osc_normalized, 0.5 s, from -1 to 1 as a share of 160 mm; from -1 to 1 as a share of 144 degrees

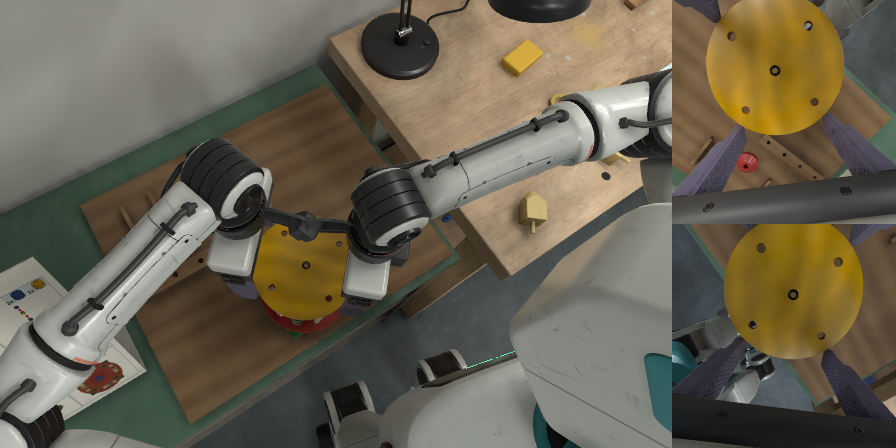R 318 113 199, 1 3 -100, 89 -46 0, 101. L 385 243 200, -1 -3 -100, -89 45 0, 101. Base. Camera 177 234 871, 31 -17 -94, -31 -95 7

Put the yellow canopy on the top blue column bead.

[0.002, -0.001, -0.076, 0.000, 0.000, 0.000, -0.56, 0.002, -0.001, -0.078, 0.000, 0.000, 0.000, -0.56, 0.000, 0.000, 0.000]
